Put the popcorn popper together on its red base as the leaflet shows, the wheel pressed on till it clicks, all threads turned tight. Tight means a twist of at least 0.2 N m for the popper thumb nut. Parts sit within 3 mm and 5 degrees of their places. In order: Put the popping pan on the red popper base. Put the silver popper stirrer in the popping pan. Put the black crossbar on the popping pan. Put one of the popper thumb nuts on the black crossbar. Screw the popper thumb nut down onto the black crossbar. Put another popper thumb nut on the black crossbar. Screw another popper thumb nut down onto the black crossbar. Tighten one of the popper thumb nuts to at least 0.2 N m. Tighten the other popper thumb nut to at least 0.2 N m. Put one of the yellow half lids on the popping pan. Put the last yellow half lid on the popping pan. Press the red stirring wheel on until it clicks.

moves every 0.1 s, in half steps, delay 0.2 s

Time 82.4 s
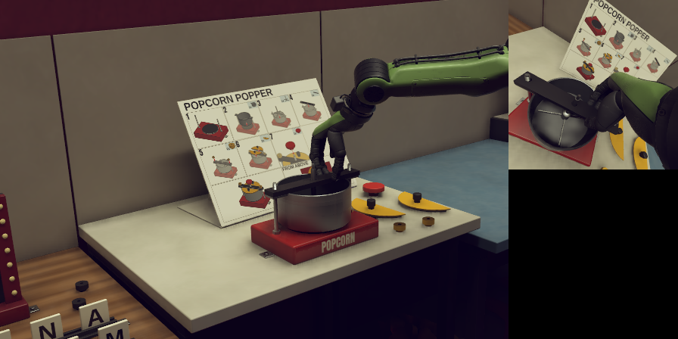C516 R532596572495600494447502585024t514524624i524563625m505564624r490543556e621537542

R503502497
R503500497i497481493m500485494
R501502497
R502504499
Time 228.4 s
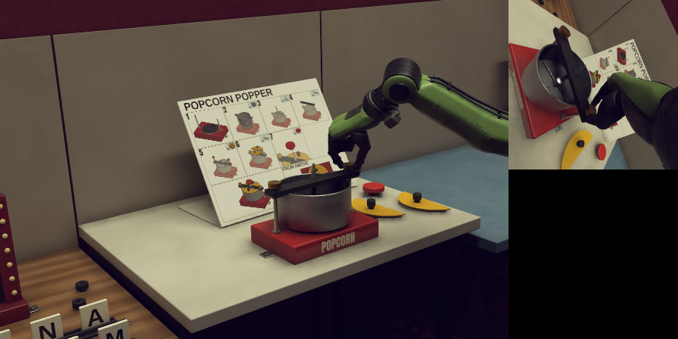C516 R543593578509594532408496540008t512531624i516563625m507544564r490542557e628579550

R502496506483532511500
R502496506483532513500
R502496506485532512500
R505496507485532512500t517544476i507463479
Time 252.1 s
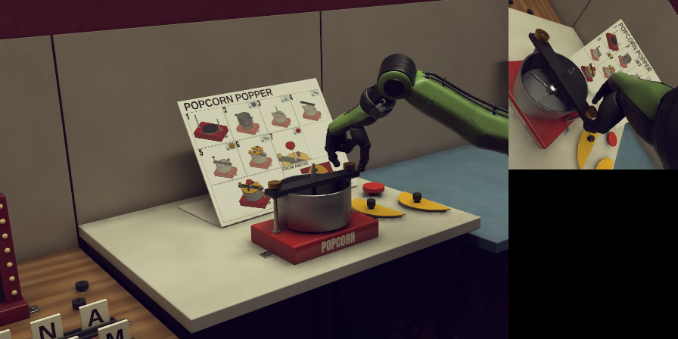C516 R543593578508598520417496556024t515520624i515574625m506544574r490540566e626578550

Ri500495500
Rt500504500i500495500
Rt500504500i500495500
Rt500504500i500495500
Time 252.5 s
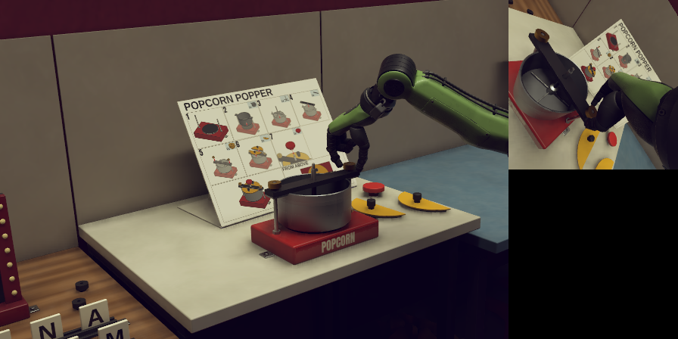C516 R543593578508598520417496556017t515524624i515568625m506544574r490540566e626578550

Rt500504500i500495500
Rt501508498i502491497m500500499
Rt503525492i505475490m500500497r500501498
Rt505539482i508462479r500500497
Rt505539481i506463479m500500497
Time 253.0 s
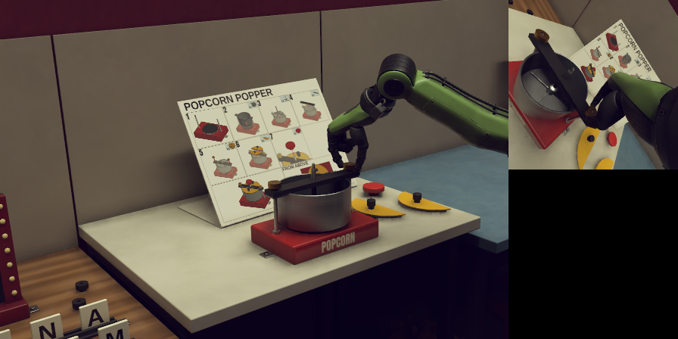C516 R543593578508598520417495556011t515528624i516564625m506544574r490540566e626578550

Rt503531486i503470485m500500497r500500497
R503500503t502533485i506467483m500500497r500500497
Rt502536482i507464479m500500497
Rt502537480i508462477m500500497r500501497
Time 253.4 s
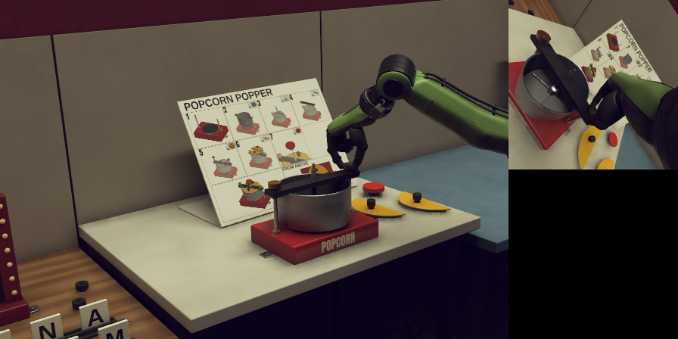C516 R543593577508598519417496556006t518532623i516561624m506544570r490540563e626578550

R504500505500502500500m500500497
R505498507498506501500m500500497r500501497
R505498509495512504500t502536481m500500497
R505498509491518505500
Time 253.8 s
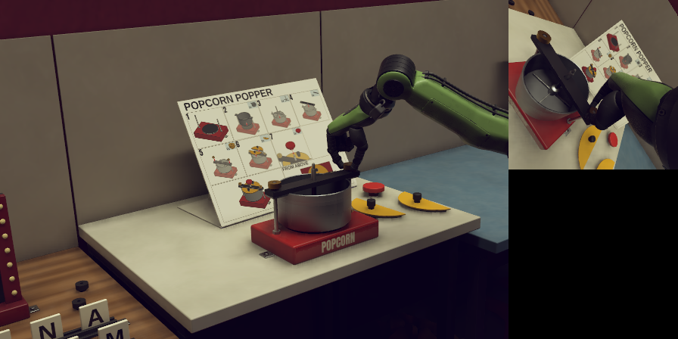C516 R543593577508598519417495556005t518532623i516561624m507544566r490541559e626578550

R505498509490522508500t502537481m500501498r500501499
R508498510490522508500
R508498510490520508500
R508498510492518507500
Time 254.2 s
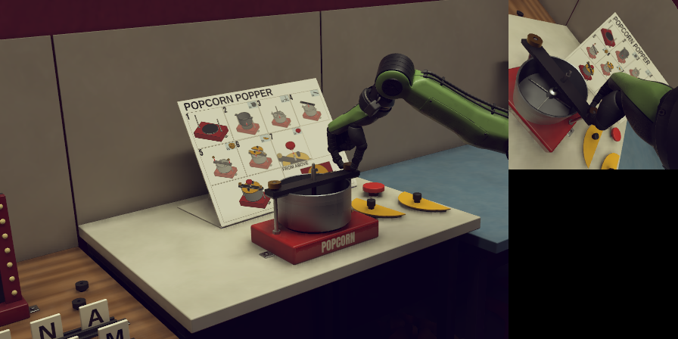C516 R543593577506599513424496565006t516532623i516561624m507544563r490542557e626578550

R508498510494516507500
hold
hold
hold
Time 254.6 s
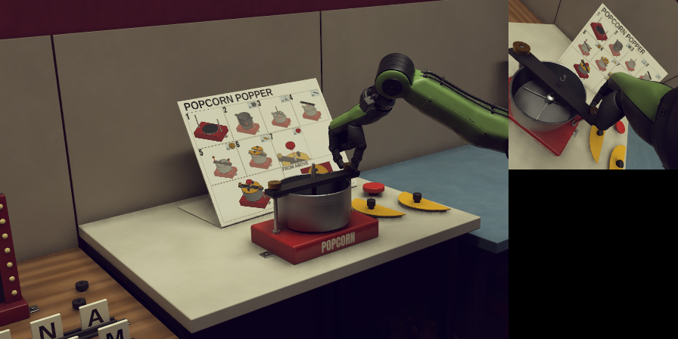C516 R542593577501600507432496574006t514532623i517561624m507545563r490542557e626577550

R511498511497508503500t507538480i507463478r500501499
R513498512494516507500
R513498512493522509500
R513498512492524512500
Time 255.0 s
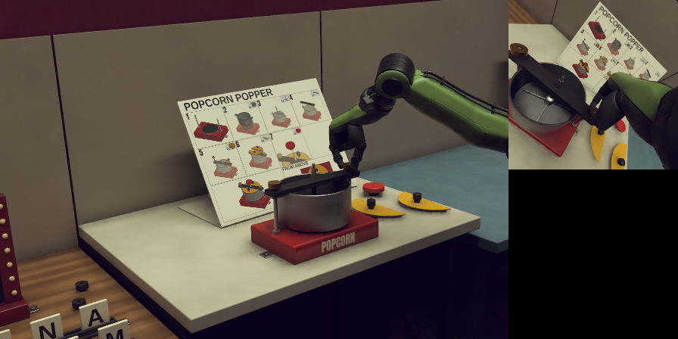C516 R542593577499600505436496576006t513532623i517561624m507545563r490543556e627578551

R513498512492522512500
R513498512495518508500t510538480
R513498512497512503500
hold
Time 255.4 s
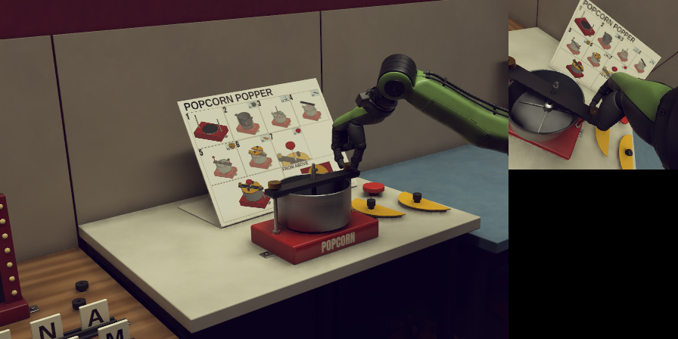C516 R542593577491600500447496585006t511532623i518560624m507545563r490543556e628578551

Rt512538480
Rt509538481
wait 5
R515498511499508503500
R515498511496512508500
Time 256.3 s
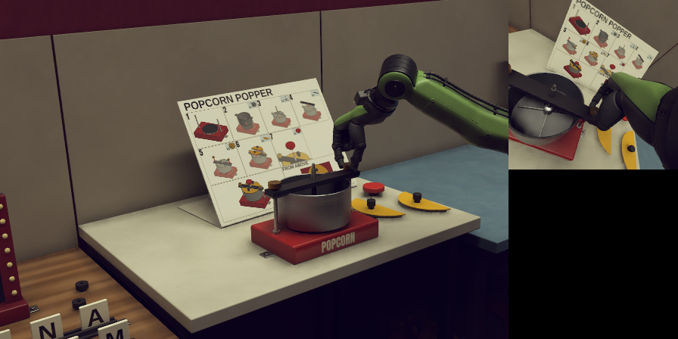C516 R542593577490599499450496586006t510532623i518560624m507545563r490543556e628578552

R517498511495516510500
R517498511495516510500
R518498513495516508500
R518498513496514508500
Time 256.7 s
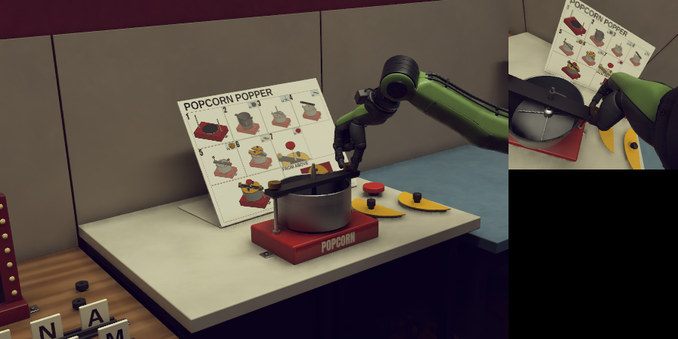C516 R542593577485599497455496589005t509532623i518560624m507545563r490543556e629579552

hold
hold
hold
R508498504500500500500
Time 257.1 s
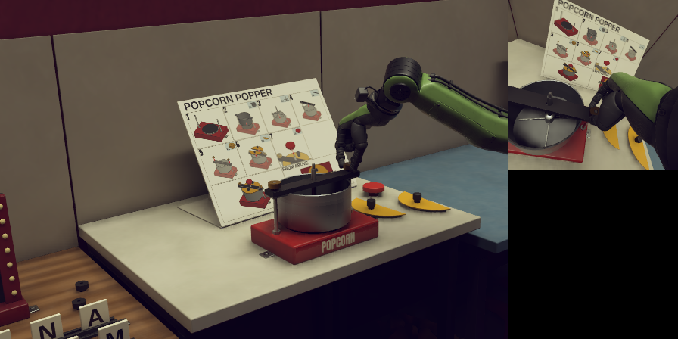C516 R542593577479598496462496592005t507532622i518559624m507545563r490543556e630579552

hold
R508498505
hold
hold
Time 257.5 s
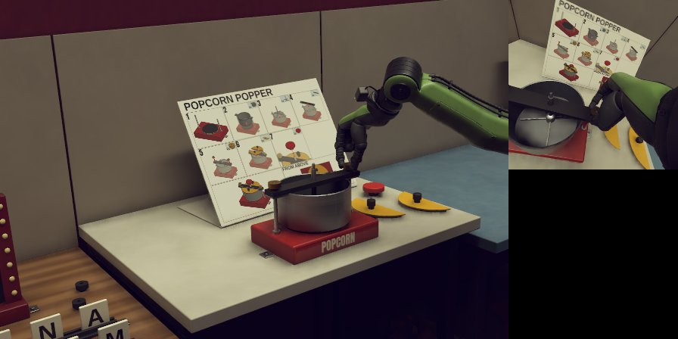C516 R542593577478597495461496592004t506533622i518558624m507545563r490543556e630579552

R505498502500500500500
hold
hold
Rt515537481i505468480
Rt513531486i503473485
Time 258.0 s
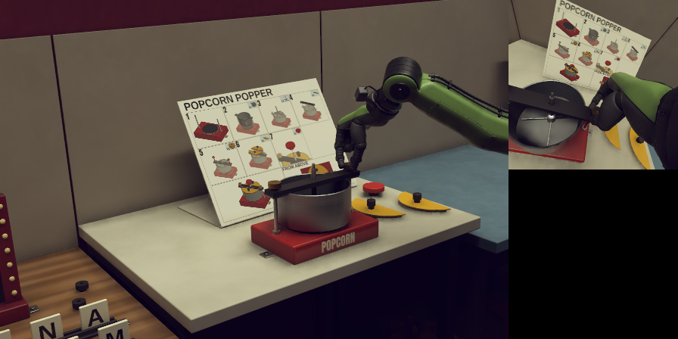C516 R542593577478597495461496592002t505533622i518556623m507545563r490543556e630579551

Rt505512497i501489496
R506498504t500499500i499500500
Rt500498500i499502500
Rt500497500i499502500
Rt501497500i500503500
Rt505488501i499514501m500499505r500498504
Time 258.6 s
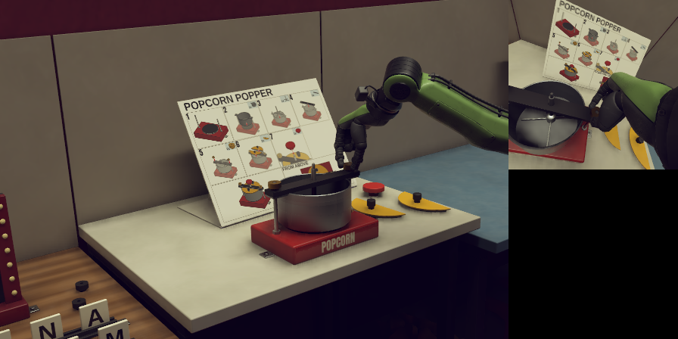C516 R542593577478597495461496592007t504530622i518559624m507545563r490543556e630579552

Rt507487502i497520501m500498507r500499505
Rt508490502i497520500m500499508r500499505
Rt505496501i498506500m500500506r500499505
Rt503499500i499498500m500500504r500499505
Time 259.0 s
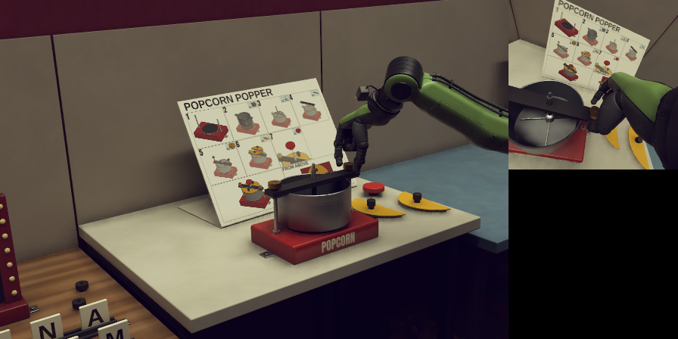C516 R542593577478597495461496592029t511517624i516579625m507543569r490542560e630579552

Rt502500500m500500503r500499504
hold
hold
hold
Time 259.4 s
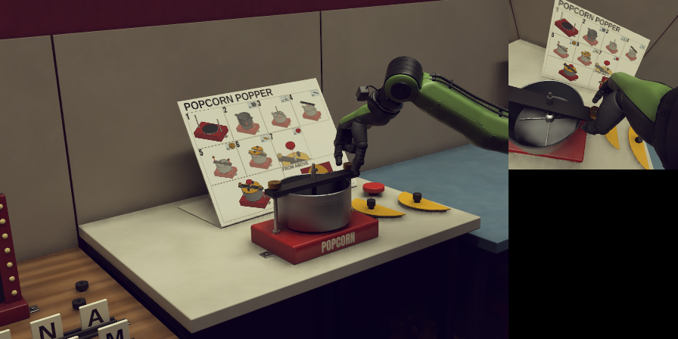C516 R542593577478597495461496592029t515516624i515577625m507543574r490540566e630579552

R507500502502498495500t500496500i500504500
R514500503505494490500t500490500i500510500
R513500500505488485500t500491500
R506500493506482483500
R502500489506480481500
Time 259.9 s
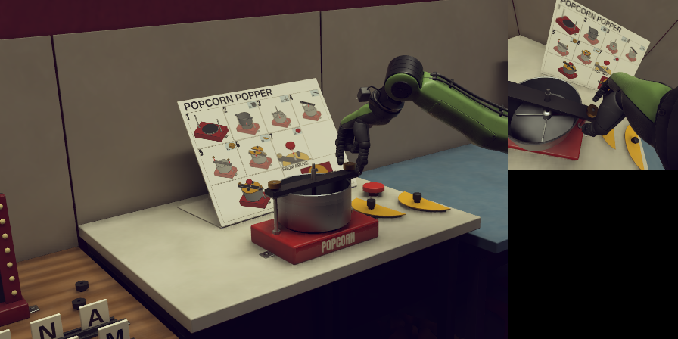C516 R544593578485599497457496590041t515509624i515585625m507543574r490540566e630579552

R501500487504480483500
R502500489503482486500
R502500493502486489500
R500498496502492493500
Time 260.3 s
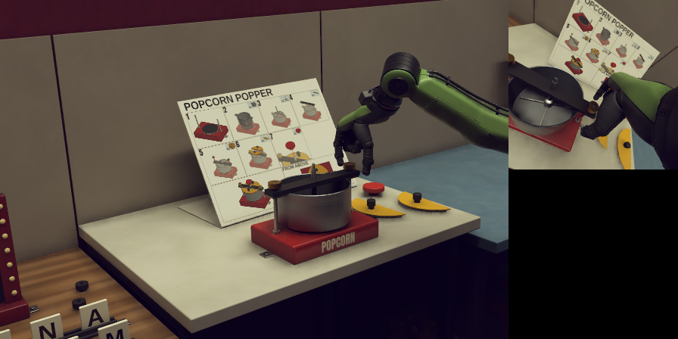C516 R545593575497600499445499583043t515507624i515587625m507543574r490540566e627578551

hold
hold
R500500500
hold
hold
R501500502
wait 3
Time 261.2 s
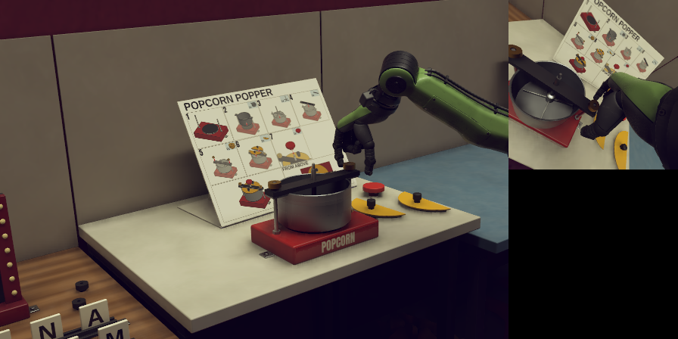C516 R546593575500600500442500581043t515507624i515587625m507543574r490540566e626578550

R504500494
R507500489500498500500
R508500486
R510500486
R510500488
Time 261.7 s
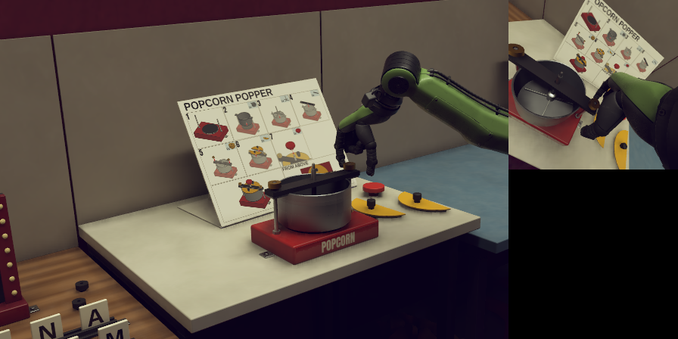C516 R547593574500600500441500581043t515507624i515587625m507543574r490540566e627578550

R512500487i500496500
R511500489i501493500
R512500491i501490501
R513500495500502500500i500486501
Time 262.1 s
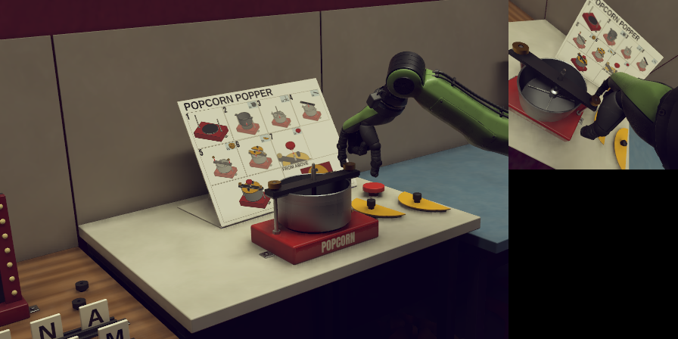C516 R548593572500600500441500581048t515507624i515596624m507543574r490540566e629580550

R514498497500504500500i500483502
Ri499481501
Ri499478501
Ri499476501
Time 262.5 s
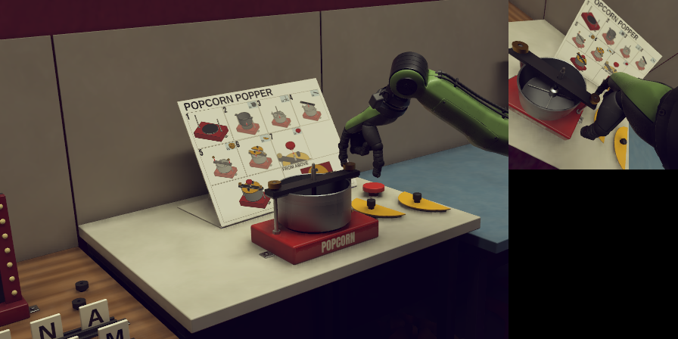C516 R549593572499600500442499581049t515507624i516598624m507543574r490540566e630580550

Ri499475501
R511500496i499473500
R514500493i499472500
R517500489i499470499
R521498488i499468499
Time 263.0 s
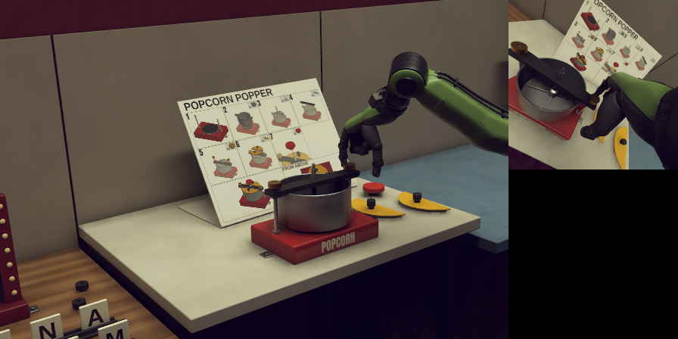C516 R549593572499600500442499581048t515507624i516596624m507543574r490540566e630580550

R525498486499504498500i500466499
R527498486i500464498
R529498485499504498500i501461498
R529498485i501458497
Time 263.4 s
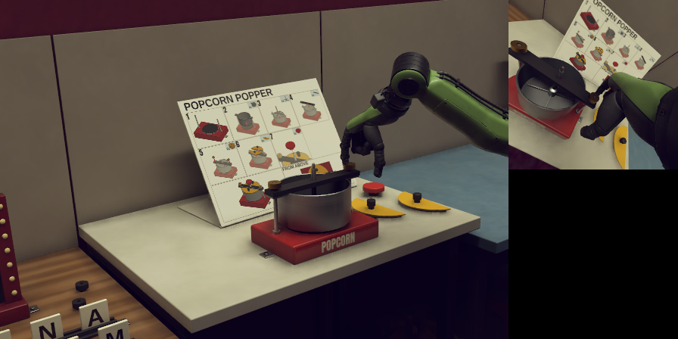C516 R550593572499600500442499582049t515507624i516599624m507543574r490540566e631581551

R522496485500504500500i504461496
Ri501498499
Ri498522503
Ri498526504
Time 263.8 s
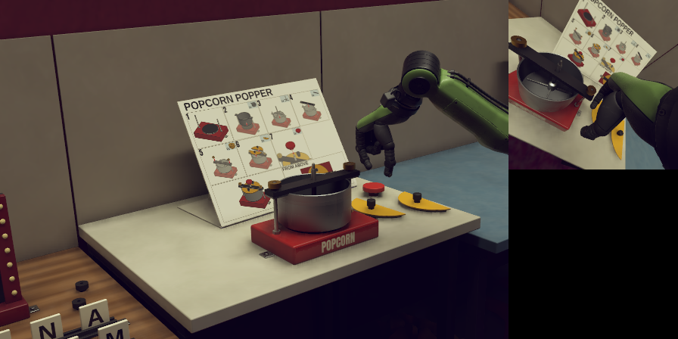C516 R555592570499600500444499583029t515507624i516558621m507543574r490540566e633582551

Ri499518502
hold
Ri501504500
Ri501501500
